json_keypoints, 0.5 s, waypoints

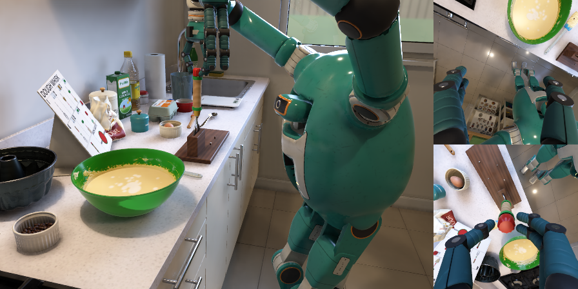R 411 -146 297, 1 0 -100, -68 74 -1, 36, tips 0 -27 145, 12 26 146, -12 26 147. L 424 279 400, 0 1 -100, 0 -100 -1, 126, tips 0 75 145, 12 -74 147, -12 -74 147. Base. Camera 522 978 497, -15 -92 -37, -99 15 2
{"right": {"points": [409.4, -146.0, 416.6, 430.0, -166.7, 297.0, 392.1, -125.7, 296.4], "thumb": [0.0, -27.1, 145.2], "index": [11.5, 26.1, 146.2], "middle": [-11.5, 25.6, 146.6]}, "left": {"points": [423.6, 278.0, 519.6, 423.7, 205.6, 399.1, 423.8, 351.7, 400.0], "thumb": [0.0, 75.1, 145.4], "index": [11.5, -74.1, 146.5], "middle": [-11.5, -74.1, 146.5]}, "base": [0.0, 0.0, 0.000]}

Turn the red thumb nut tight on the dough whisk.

{"right": {"points": [410.6, -143.3, 415.9, 438.4, -135.5, 296.2, 385.3, -152.0, 295.7], "thumb": [0.0, -26.8, 145.1], "index": [11.5, 26.2, 146.2], "middle": [-11.5, 24.9, 146.5]}, "left": {"points": [423.5, 278.1, 519.9, 423.6, 205.7, 399.5, 423.7, 351.8, 400.3]}}
